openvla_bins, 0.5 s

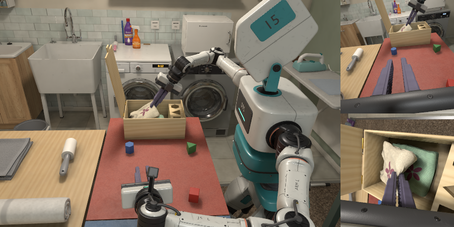R -85 -39 1337, -56 74 39, 83 45 33, 5. L -86 179 824, -18 -21 96, 98 -6 17, 20. Base. Camera 773, 3 -87 -50

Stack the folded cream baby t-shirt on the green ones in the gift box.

134 135 132 127 131 122 8 128 128 128 128 128 128 39 128 128 128
